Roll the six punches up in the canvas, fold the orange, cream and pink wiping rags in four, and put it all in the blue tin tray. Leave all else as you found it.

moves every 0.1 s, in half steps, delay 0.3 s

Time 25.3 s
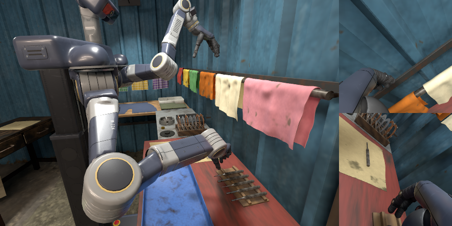C516 R550599393524595519526475593019t515530624i524564626m506564625r490540566l479539559e475549309 L548489464500600500401500488096t515512623i521394624m504394625r487393622l472396602e496500430

R539506439500470502500e555480519
R543508439498470502500e569472524
R545512440498472502500e576474536
R546516444499474504500e581474553
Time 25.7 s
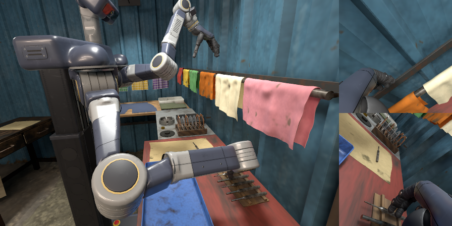C516 R556599380517595525504474596019t515530624i524564626m506564625r490540566l479539559e480550312 L548489464500600500401500487096t515512623i521394624m504394625r487393622l472396602e496500430

R541524459500480502500
R533536478498488502500
R520534490
R507526497
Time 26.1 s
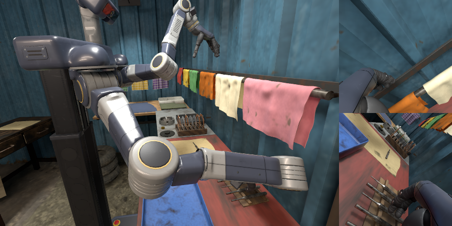C516 R567602367510595528484473595019t515530624i524564626m506564625r490540566l479539559e496544319 L548489463500600500401500487096t515512623i521394624m504394625r487393622l472396602e496500430

R498514500
R496504501
hold
hold
